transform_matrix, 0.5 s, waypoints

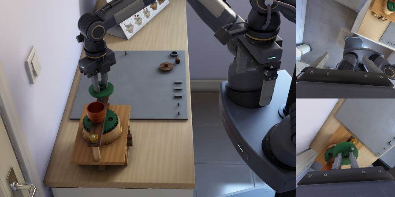R 568 -210 228, 0 0 -100, -88 -48 0, 23. L 268 220 493, 0 0 -100, 0 -100 0, 110. Base. Camera 653 864 1070, -17 -74 -65, -97 25 -4
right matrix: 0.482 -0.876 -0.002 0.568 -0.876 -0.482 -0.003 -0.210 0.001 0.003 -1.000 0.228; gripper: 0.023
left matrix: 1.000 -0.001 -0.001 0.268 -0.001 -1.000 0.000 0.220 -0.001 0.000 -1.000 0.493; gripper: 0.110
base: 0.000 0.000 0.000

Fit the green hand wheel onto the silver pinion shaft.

right matrix: 0.482 -0.876 -0.002 0.567 -0.876 -0.482 -0.002 -0.210 0.001 0.003 -1.000 0.222; gripper: 0.000
left matrix: 1.000 -0.001 0.000 0.268 -0.001 -1.000 0.000 0.220 0.000 0.000 -1.000 0.493
